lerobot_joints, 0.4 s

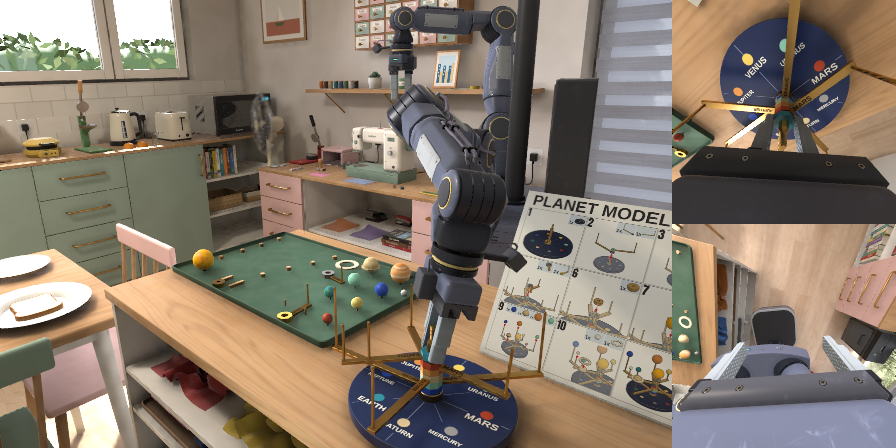R joints -19 6 15 91 -18 94 34, 353 -131 1247, 0 0 -100, 0 -100 0, 110. L joints 86 51 -50 49 59 75 87, -42 802 939, 16 11 -98, -54 84 0, 29. Torso joints 577. Base. Camera -215 1416 1317, 45 -85 -29, -89 -46 -3
{"right_j1.pos": -18.8, "right_j2.pos": 6.1, "right_j3.pos": 14.6, "right_j4.pos": 91.0, "right_j5.pos": -18.2, "right_j6.pos": 94.3, "right_j7.pos": 33.8, "right_grip.pos": 100, "left_j1.pos": 85.6, "left_j2.pos": 50.8, "left_j3.pos": -50.1, "left_j4.pos": 48.8, "left_j5.pos": 58.9, "left_j6.pos": 75.2, "left_j7.pos": 87.3, "left_grip.pos": 26, "t1.pos": 576.7, "forward.pos": 0.0, "left.pos": 0.0, "turn_left.pos": 0.0}

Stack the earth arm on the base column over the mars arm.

{"right_j1.pos": -18.8, "right_j2.pos": 6.2, "right_j3.pos": 14.6, "right_j4.pos": 90.9, "right_j5.pos": -18.2, "right_j6.pos": 94.4, "right_j7.pos": 34.0, "right_grip.pos": 100, "left_j1.pos": 85.8, "left_j2.pos": 51.5, "left_j3.pos": -49.8, "left_j4.pos": 48.6, "left_j5.pos": 59.1, "left_j6.pos": 74.7, "left_j7.pos": 87.1, "left_grip.pos": 35, "t1.pos": 576.7, "forward.pos": -0.1, "left.pos": -0.1, "turn_left.pos": 0.0}
